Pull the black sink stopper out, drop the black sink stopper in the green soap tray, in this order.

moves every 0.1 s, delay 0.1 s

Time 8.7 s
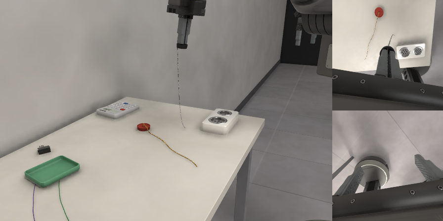C521 R675562647500600500585500553110e726485615 L511535485487599500575510565003e538452426

L451501462499495505500
L452507462499496505500
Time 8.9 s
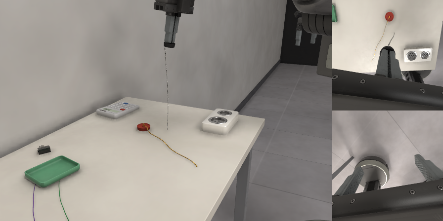C521 R675562647500600500585500553110e726485615 L499533476484599500572512568003e540452422

L452513461499495504500
L453517461500495504500
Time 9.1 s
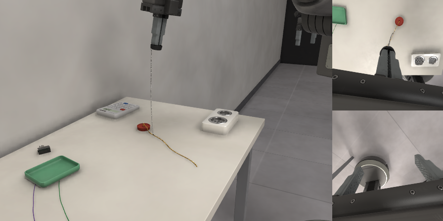C521 R675562647500600500585500553110e726485615 L492534470482598499570513570003e539455420

L455522462500495504500
L456526464499495505500
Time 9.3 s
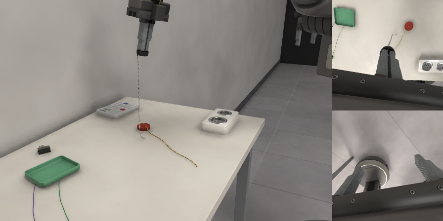C521 R675562647500600500585500553110e726485615 L480537461480598499567515573003e536459418

L457529465499495505500
L459531466499495505500
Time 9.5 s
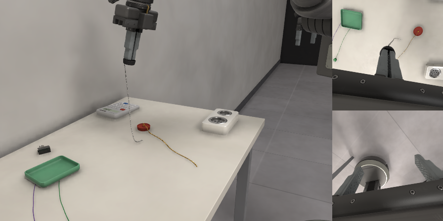C521 R675562647500600500585500553110e726485615 L474541456478598499565516574003e534463416

L460534467500495504500
L461537467499495504500e485526500
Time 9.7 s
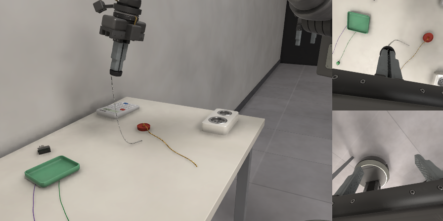C521 R675562647500600500585500553110e726485615 L464548448475597498561518577003e531468415

L463539468499495504500
L464540470499496505500
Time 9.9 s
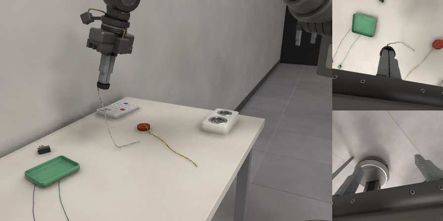C521 R675562647500600500585500553110e726485615 L456555442473596497558519579000e528474415

L464542471500495505500
L466543472500495505500
